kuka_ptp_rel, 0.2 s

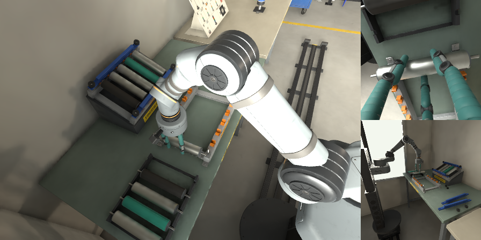R joints -33 41 43 99 -11 44 40, 580 33 111, 0 0 -100, 86 50 0, 56. Torso joints 865. Base. Camera 329 341 799, 35 -49 -80, -88 -47 -10

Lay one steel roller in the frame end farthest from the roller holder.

PTP_REL {A1 3.66, A2 1.73, A3 -0.04, A4 -0.89, A5 -0.31, A6 1.10, A7 -5.70}
GRIP(46.6)
